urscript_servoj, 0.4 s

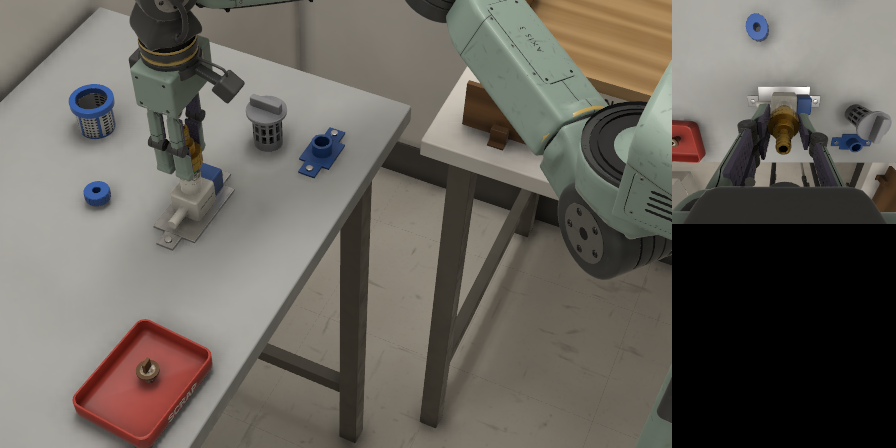R joints 34 106 -75 92 -73 104 -123, 720 130 953, 0 0 -100, 9 -100 0, 35. Torso joints 575. Camera 107 800 1820, 34 -57 -75, -86 -52 0
servoj([0.5868, 1.8456, -1.3019, 1.6066, -1.2784, 1.8219, -2.1383])
rq_move(181)
set_torso([0.575])

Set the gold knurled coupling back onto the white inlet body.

servoj([0.5910, 1.8402, -1.3043, 1.6160, -1.2811, 1.8180, -2.1359])
rq_move(255)
